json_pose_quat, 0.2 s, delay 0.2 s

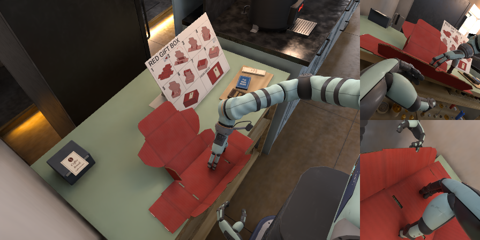R 457 -28 14, 1 2 -100, -7 100 2, 75, tips 14 -2 104, 18 86 105, 3 85 105. L 312 108 27, 16 -96 -24, -99 -17 0, 40, tips 13 -13 105, 18 -66 105, 3 -66 105. Base. Camera 237 406 853, 42 -47 -78, -80 -60 -7
{"right": {"position": [0.457, -0.028, 0.014], "rotation": [0.003, -0.035, 0.999, 0.008], "gripper": 0.075, "thumb": [0.014, -0.002, 0.104], "index": [0.018, 0.086, 0.105], "middle": [0.003, 0.085, 0.105]}, "left": {"position": [0.312, 0.108, 0.027], "rotation": [0.398, 0.603, -0.507, 0.470], "gripper": 0.040, "thumb": [0.013, -0.013, 0.105], "index": [0.018, -0.066, 0.105], "middle": [0.003, -0.066, 0.105]}, "base": [0.000, 0.000, 0.000]}

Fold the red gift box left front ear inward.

{"right": {"position": [0.468, -0.020, 0.019], "rotation": [0.001, 0.046, 0.999, -0.001], "gripper": 0.078, "thumb": [0.013, -0.006, 0.105], "index": [0.017, 0.085, 0.105], "middle": [0.002, 0.085, 0.106]}, "left": {"position": [0.332, 0.127, 0.026], "rotation": [0.420, 0.580, -0.533, 0.451]}}
